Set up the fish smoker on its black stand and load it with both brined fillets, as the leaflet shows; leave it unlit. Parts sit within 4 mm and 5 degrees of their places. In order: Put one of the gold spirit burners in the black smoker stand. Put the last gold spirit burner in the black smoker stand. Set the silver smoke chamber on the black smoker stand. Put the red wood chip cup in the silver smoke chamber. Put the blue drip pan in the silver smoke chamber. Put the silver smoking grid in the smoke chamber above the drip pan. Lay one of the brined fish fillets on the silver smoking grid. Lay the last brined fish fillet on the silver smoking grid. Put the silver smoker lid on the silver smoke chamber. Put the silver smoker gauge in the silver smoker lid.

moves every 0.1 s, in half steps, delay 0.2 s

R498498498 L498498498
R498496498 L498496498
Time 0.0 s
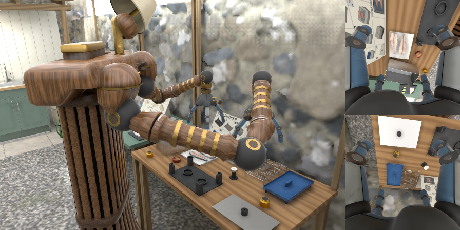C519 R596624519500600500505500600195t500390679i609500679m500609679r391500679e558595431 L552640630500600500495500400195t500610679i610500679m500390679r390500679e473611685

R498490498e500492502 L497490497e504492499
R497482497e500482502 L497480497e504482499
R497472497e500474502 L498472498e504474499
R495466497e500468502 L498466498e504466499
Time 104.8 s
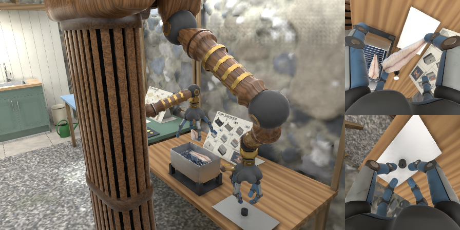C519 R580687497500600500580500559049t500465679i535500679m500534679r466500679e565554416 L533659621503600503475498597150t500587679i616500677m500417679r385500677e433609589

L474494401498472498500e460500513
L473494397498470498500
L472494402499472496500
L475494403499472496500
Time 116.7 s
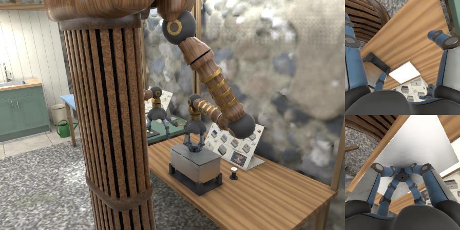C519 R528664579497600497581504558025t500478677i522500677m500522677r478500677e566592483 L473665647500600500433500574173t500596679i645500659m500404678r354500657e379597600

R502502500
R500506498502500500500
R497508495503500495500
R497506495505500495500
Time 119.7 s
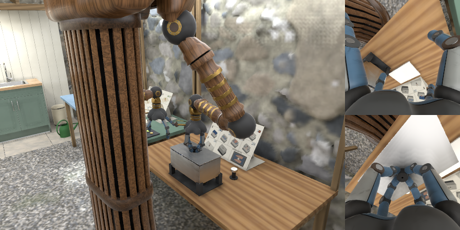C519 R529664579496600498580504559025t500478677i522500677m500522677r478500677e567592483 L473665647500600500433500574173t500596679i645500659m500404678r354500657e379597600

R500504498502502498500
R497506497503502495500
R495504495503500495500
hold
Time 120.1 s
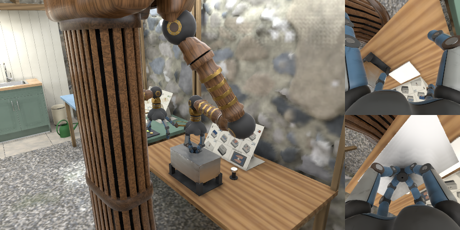C519 R529666580498600499581502559025t500478677i522500677m500522677r478500677e566592483 L473665647500600500433500574173t500596679i645500659m500404678r354500657e379597600

hold
R500502498
hold
R500498498
hold
Rm500462473r540499470
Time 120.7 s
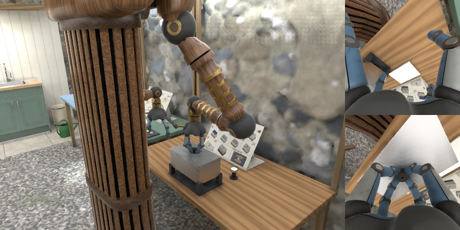C519 R528665580499600500581501559026t500477678i523500678m500523677r477500677e567592483 L473665647500600500433500574173t500596679i645500659m500404678r354500657e379597600

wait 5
Rt499522487i470498480m499470481r532499479
Rt500508496i489499494m500489494r512500494
Rt500499500i501500500m500501500r499500500
Rt500499500i501500500
Rt500499500i501500500m500501500r499500500
Rt500498499i501500499m500501499r499500499
Rt500495500i505500500m500504500r496500500
Rt500494500i507500500m500507500r494500500
Rt500495501i506500501m500506501r494500501
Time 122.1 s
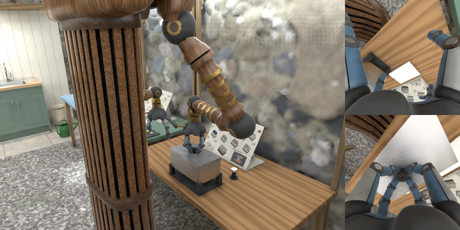C519 R528665580499600500581501559031t500474678i525500677m500525677r475500677e567592483 L473665647500600500433500574173t500596679i645500659m500404678r354500657e379597600

Rm500504501
Rm500502501
Rm500501501r499500501
hold
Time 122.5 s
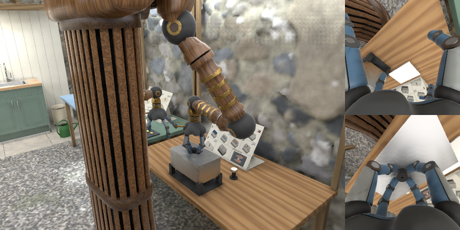C519 R528665580499600500581501559044t500468678i531500678m500532679r468500679e567592483 L473665647500600500433500574173t500596679i645500659m500404678r354500657e379597600

hold
R500488498
R502476498t500496500i504500500m500503500r496500500
R514464497500502500500t500492500i509500501m500508500r492500500
R530458498500504500500
R554464496500508500500
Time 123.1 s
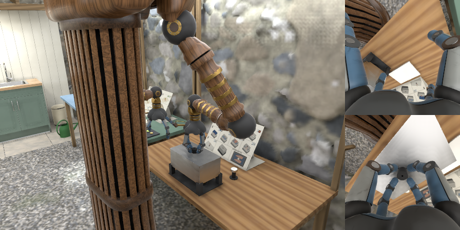C519 R530661579499600500581501558049t500465678i534500678m500534679r465500679e568591482 L473665647500600500433500574173t500596679i645500659m500404678r354500657e379597600

R575478496500510500500
R593498494500512500500
R601512494500514500500
R603518496500514498500
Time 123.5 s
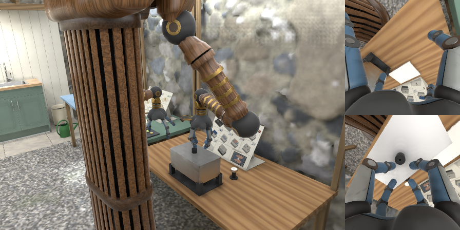C519 R546656579499600500585501552059t500461678i540500679m500540679r460500679e571588478 L473665647500600500433500574173t500596679i645500659m500404678r354500657e379597600

R603524496500514498500
R597532495502514498500
R591542494502514498500
R579558497502512498500
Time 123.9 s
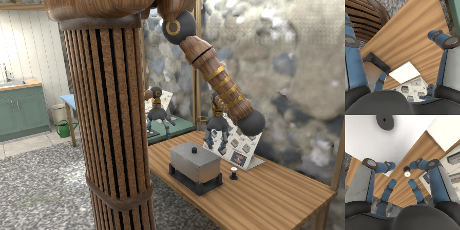C519 R566661579499600499590501544059t500461678i540500679m500540679r460500679e574585475 L473665647500600500433500574173t500596679i645500659m500404678r354500657e379597600

R567570498502508498500
R549572498502506498500e499504515
R533566499502504498500
R518550498502502498500
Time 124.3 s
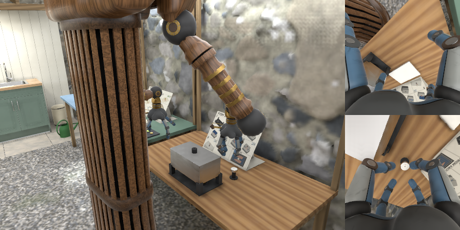C519 R583675578499600499593501536059t500461678i540500679m500540679r460500679e574586477 L473665647500600500433500574173t500596679i645500659m500404678r354500657e379597600

R508530498
R502514498
hold
hold
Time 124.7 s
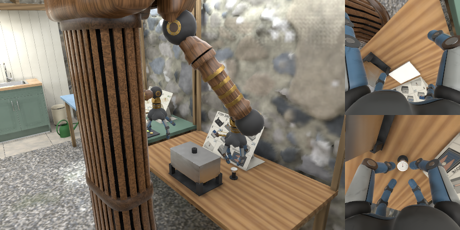C519 R587685578500600500594500535059t500461678i540500679m500540679r460500679e572587478 L473665647500600500433500574173t500596679i645500659m500404678r354500657e379597600

hold
hold
hold
R496498501
hold
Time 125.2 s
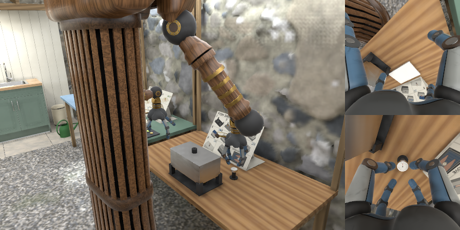C519 R587685578500600500594500535059t500461678i540500679m500540679r460500679e572587478 L473665647500600500433500574173t500596679i645500659m500404678r354500657e379597600

hold
hold
R500496500
hold
R500508498
